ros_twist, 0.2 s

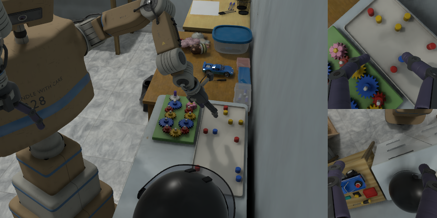R 344 -278 357, 0 0 -100, 0 100 0, 126, tips 0 -74 146, 0 74 147. L 476 388 88, 16 51 -85, 95 -32 -1, 55, tips 0 42 146, 0 -29 147. Base. Camera 921 -544 856, -45 66 -60, 83 56 0

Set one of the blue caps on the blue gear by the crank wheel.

right_twist: {linear: {x: 0.000, y: 0.000, z: 0.000}, angular: {x: 0.00, y: 0.00, z: 0.00}}
right_gripper: {position: 0.126}
right_thumb: {thumb_x: 0.000, thumb_y: 0.000, thumb_z: 0.000}
right_index: {index_x: 0.000, index_y: 0.000, index_z: 0.000}
left_twist: {linear: {x: 0.052, y: -0.020, z: -0.023}, angular: {x: 0.02, y: -0.03, z: -0.33}}
left_gripper: {position: 0.041}
left_thumb: {thumb_x: 0.000, thumb_y: -0.040, thumb_z: 0.000}
left_index: {index_x: 0.000, index_y: 0.000, index_z: 0.000}
cmd_vel: {linear: {x: 0.000, y: 0.000}, angular: {z: 0.00}}
